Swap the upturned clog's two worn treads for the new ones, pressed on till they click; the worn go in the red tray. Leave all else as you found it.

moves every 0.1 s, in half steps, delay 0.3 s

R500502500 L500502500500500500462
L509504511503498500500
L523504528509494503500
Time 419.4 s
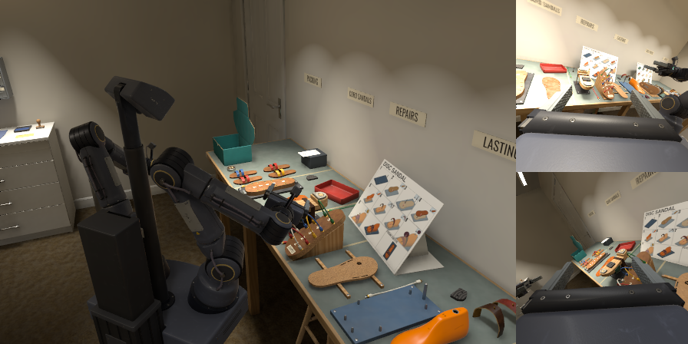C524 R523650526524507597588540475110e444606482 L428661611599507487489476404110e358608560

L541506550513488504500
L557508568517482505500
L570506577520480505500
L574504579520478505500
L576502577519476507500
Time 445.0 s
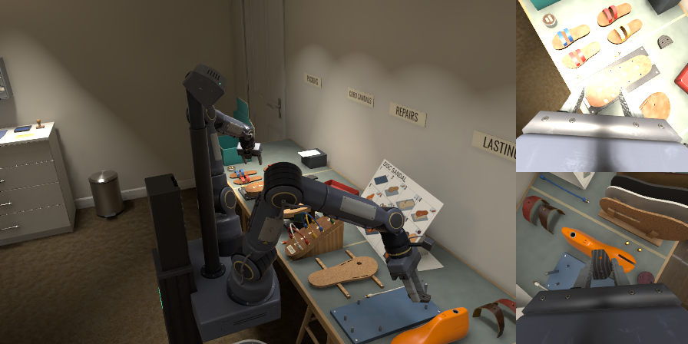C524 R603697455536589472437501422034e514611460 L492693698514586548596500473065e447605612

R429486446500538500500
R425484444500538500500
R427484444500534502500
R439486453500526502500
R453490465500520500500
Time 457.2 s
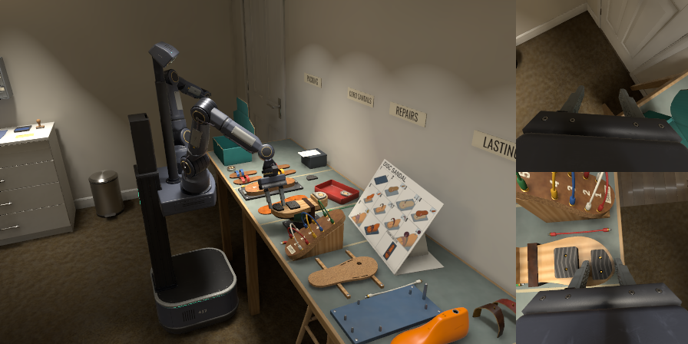C524 R516707609516589457406500466047e444613653 L423693895514587548596500471065e376605810

R572462519498500500500
R590470525498502500500
R594474525496502498500
R598480527e566542485
R598484527496500498500
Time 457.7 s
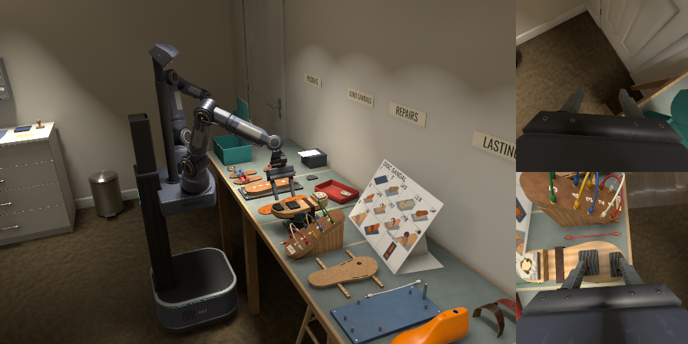C524 R527698612516589457406500466064e447614652 L423693895515587548596500471065e376605810

R590490523
R582496521496500498500
R564504517
R550506515
R532506508
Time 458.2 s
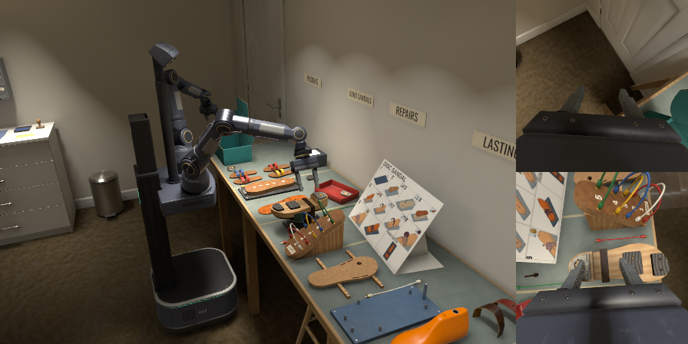C524 R555693620516587454406500467064e469628650 L423693895515587548596500471065e376606810

R520506506
R510504502
R504502500
hold
hold
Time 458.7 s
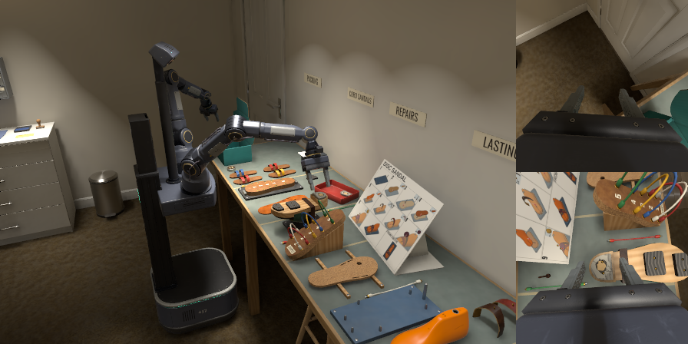C524 R564694622516587453406500467064e476634652 L423693895514587548596500471065e376606810

hold
hold
hold
R498500500
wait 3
R498516500
R498530500498500500500
R498534500
R500530500
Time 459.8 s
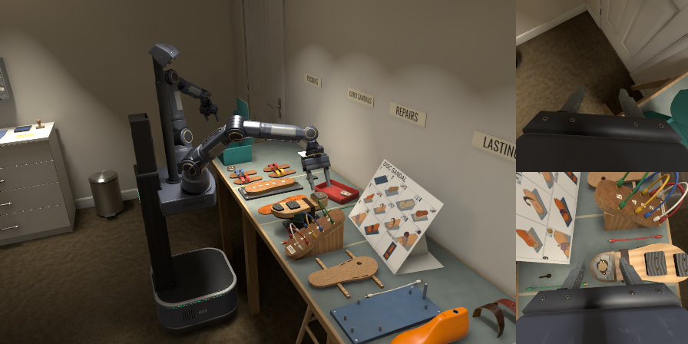C524 R564694622517587453406500467064e477634653 L423693895514587548596500471065e376606810

R498526500
R498520500
R498512500
hold
hold
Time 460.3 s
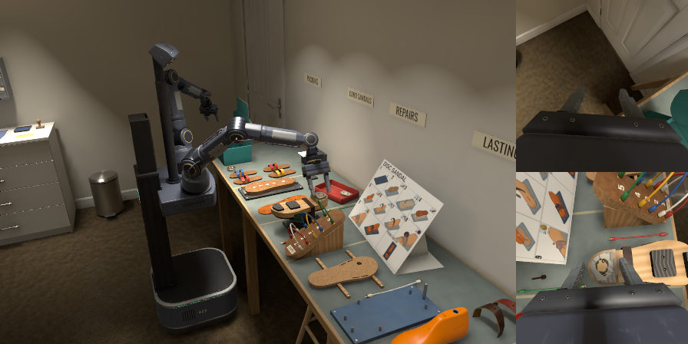C524 R564701622516586452406500467064e478636652 L423693895514587548596500471065e376606810

R498500500500500500460
R498500500500500500460
R500500500500500500460
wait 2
R498500498500500500460
R498500498500500500490
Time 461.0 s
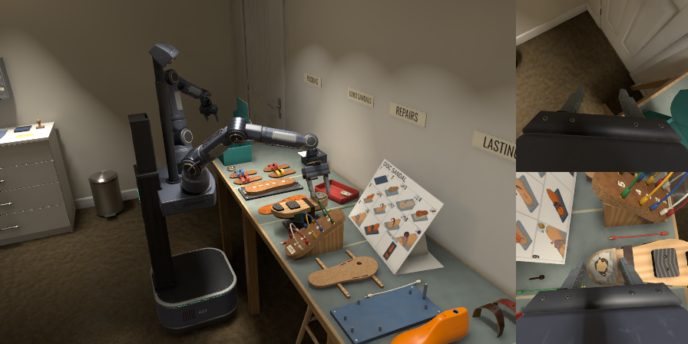C524 R564703622516586452406500467063e478636652 L423693895514587548596500471065e376606810

R498500498500500500490
R498500500500500500490
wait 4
R498494500
R498486500
R498478500
R498476500
R498482500
R498478500
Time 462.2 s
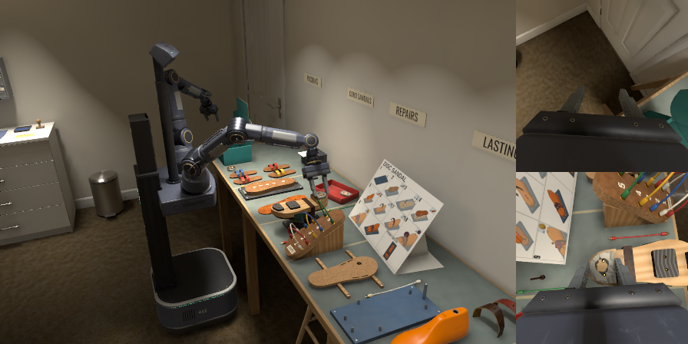C524 R564701622516586452406500467047e478636652 L423693895514587548596500471065e376606810

R498484500
hold
hold
R508494520500494500500
R518488542500486500500
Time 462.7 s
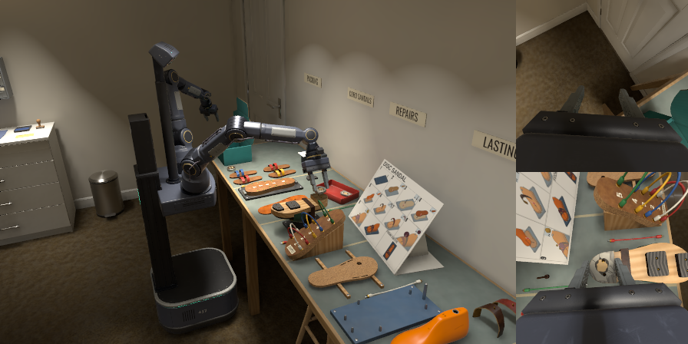C524 R564696622516586452406499467047e477634652 L423693895514587548596500471065e376606810

R529488568500476500500
R535496582500470500500
R537504588500466498500
R533514582500466498500
R531522578502464500500
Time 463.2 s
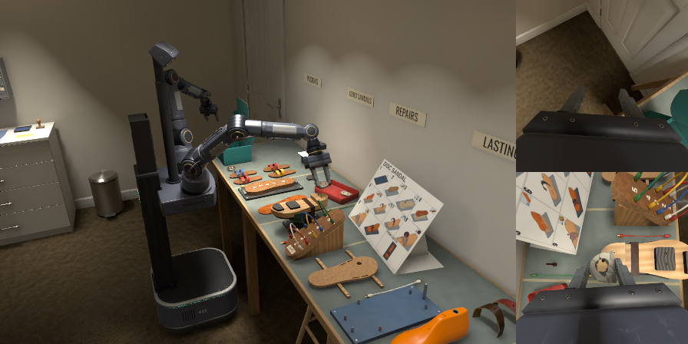C524 R570694635523587456412499452047e479634656 L423693895514587548596500471065e376606810

R531526578502464500500
R527530572500464500500
R525534572500464498500
R523536568500464498500
R523540570502464500500
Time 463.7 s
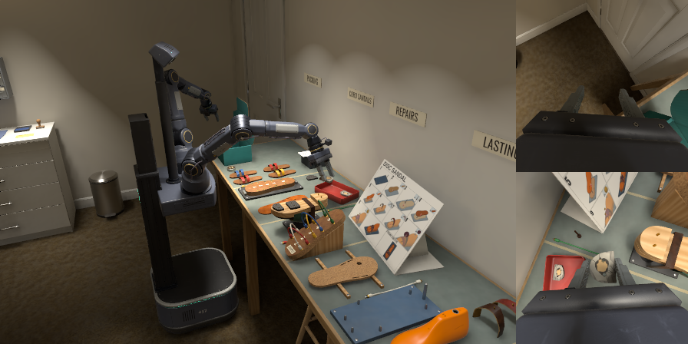C524 R578698655536587465430500428047e481635659 L423693895514587548596500471065e376606810

R525544570502466500500
R525548570500466500500
R523550570500466500500
R521548568500468498500
R517544556500476498500
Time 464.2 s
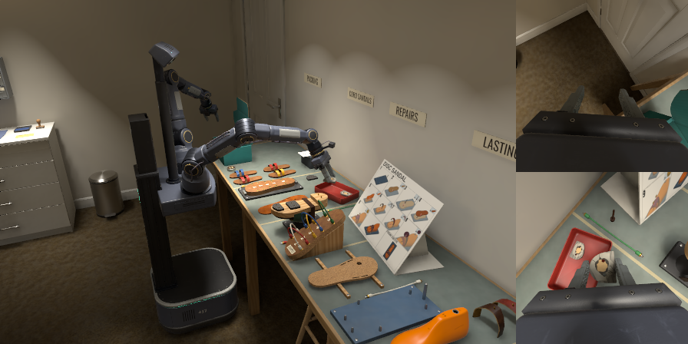C524 R585709674545587479457500410047e486640661 L423693895514587548596500471065e376606810

R512536542500482500500
R508522526502490500500
R504514516502494500500
R502508510
R500504504500498500500
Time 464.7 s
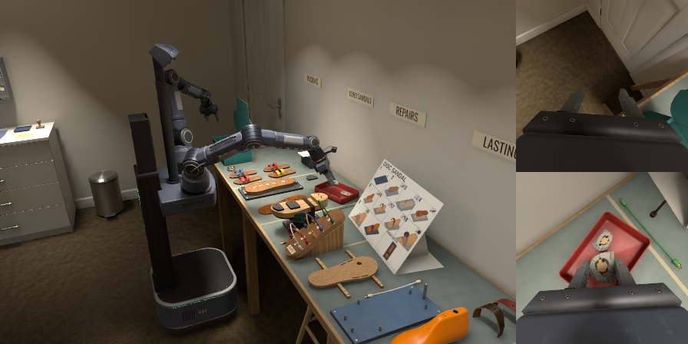C524 R590720689549587489479500402047e492648664 L423693895514587548596500471065e376606810

R500502502
hold
hold
R498500498
hold
hold
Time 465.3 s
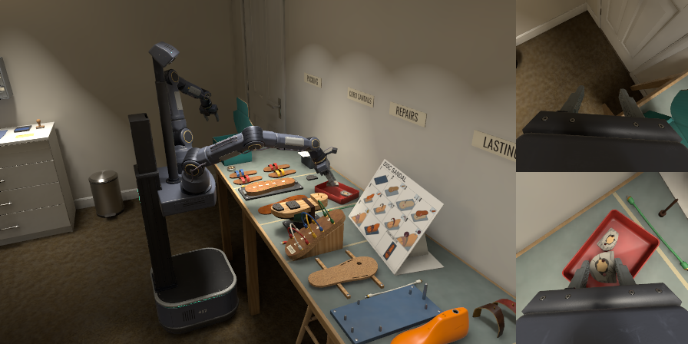C524 R591722691549587491482500402047e494650665 L423693895514587548596500471065e376606810

R498518500
R496536500
R496544500
R498542498
R498534498
R498524498500500500510
R498514500
